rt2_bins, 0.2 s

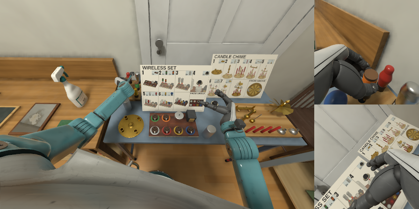R 492 -120 260, 61 79 -6, 79 -61 -6, 96, tips 15 -12 123, 21 106 124, 4 106 125. L 634 397 119, 82 1 -57, -1 -100 -2, 23, tips 15 -27 124, 22 -65 125, 4 -66 125. Base. Camera 123 21 625, 58 17 -80, 28 -96 0

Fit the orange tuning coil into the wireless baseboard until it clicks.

0 128 128 128 128 128 128 0 128 128 128 128 128 128 128 128 128 113 110 149 128 128 110 232 128 128 128 128 128 128 128 128 128 128 128 128
